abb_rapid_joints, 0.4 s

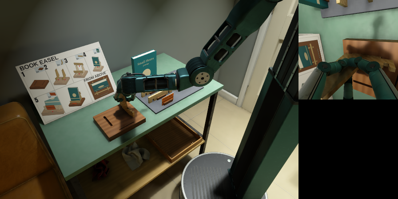R joints -9 25 64 -63 -83 -80, 580 -73 894, 26 -34 -90, -9 92 -37, 3, tips 0 -5 152, 6 4 151, -15 9 151. Torso joints 772. Base. Camera 376 700 1526, 8 -77 -63, -100 -8 -3
MoveAbsJ [-9.2,25.3,64.5,-62.8,-83.1,-79.8], vmax, fine, tool0;
g_MoveTo 2.7;
Set_thumb [0.0,-4.8,151.8];
Set_index [6.1,3.5,151.4];
Set_middle [-14.7,8.5,150.7];
Set_torso [772.3];
Set_base [0.0,0.0,0.0];

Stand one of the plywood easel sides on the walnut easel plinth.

MoveAbsJ [-9.4,25.1,63.0,-63.2,-82.3,-78.0], vmax, fine, tool0;
g_MoveTo 16.1;
Set_thumb [0.0,16.5,137.5];
Set_index [-18.9,-10.9,130.5];
Set_middle [9.5,-5.5,134.5];
Set_base [0.2,0.0,0.0];
